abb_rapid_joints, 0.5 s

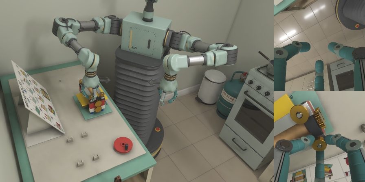R joints 104 31 -110 102 -107 90 -130, 494 -143 973, 0 0 -100, 99 -15 0, 22, tips 0 -19 147, 17 10 146, -16 11 147. L joints 117 51 -112 117 -106 99 -97, 429 255 1041, 0 0 -100, -62 -78 0, 40, tips 0 28 146, 24 -14 146, -25 -14 146. Torso joints 381. Base. Camera 1376 354 1847, -75 -20 -63, -33 94 9
T_ROB_R: MoveAbsJ [104.5,31.3,-110.2,102.5,-107.2,89.9,-130.1], vmax, fine, tool0;
T_ROB_R: g_MoveTo 22.0;
T_ROB_R: Set_thumb [0.0,-18.5,146.8];
T_ROB_R: Set_index [16.8,9.7,146.4];
T_ROB_R: Set_middle [-15.8,10.7,147.0];
T_ROB_L: MoveAbsJ [116.9,51.3,-111.6,117.5,-106.1,99.4,-96.9], vmax, fine, tool0;
T_ROB_L: g_MoveTo 39.8;
T_ROB_L: Set_thumb [0.0,27.6,146.2];
T_ROB_L: Set_index [23.9,-14.3,146.0];
T_ROB_L: Set_middle [-24.5,-13.9,146.4];
Set_torso [381.0];
Set_base [0.0,0.0,0.0];

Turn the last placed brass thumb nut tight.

T_ROB_R: MoveAbsJ [100.4,32.1,-103.9,102.4,-112.7,96.5,-64.4], vmax, fine, tool0;
T_ROB_R: g_MoveTo 6.4;
T_ROB_R: Set_thumb [0.0,-7.0,141.1];
T_ROB_R: Set_index [2.4,2.0,138.9];
T_ROB_R: Set_middle [-3.4,-0.5,139.5];
T_ROB_L: MoveAbsJ [117.1,51.3,-111.6,117.5,-106.1,99.6,-97.0], vmax, fine, tool0;
T_ROB_L: g_MoveTo 40.3;
T_ROB_L: Set_thumb [0.0,27.7,146.2];
T_ROB_L: Set_index [24.7,-14.7,146.0];
T_ROB_L: Set_middle [-25.0,-13.5,146.3];
Set_torso [380.0];
Set_base [0.0,0.1,0.0];
